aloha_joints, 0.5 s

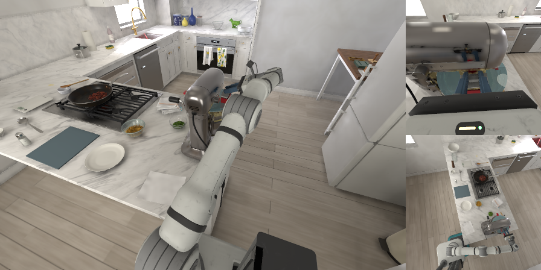R joints 102 58 42 62 93 72, 110 -727 315, 89 -5 -45, -2 -100 8, 23. Torso joints 608. Base. Head -70 42. Camera -48 71 731, 25 -70 -67, -94 -34 0
[1.777, 1.011, 0.741, 1.091, 1.618, 1.253, 0.21, 0.608, 0.000, 0.000, 0.000, -1.223, 0.734]

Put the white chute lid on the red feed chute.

[1.771, 1.010, 0.728, 1.030, 1.617, 1.289, 0.00, 0.608, 0.000, 0.000, 0.000, -1.220, 0.734]
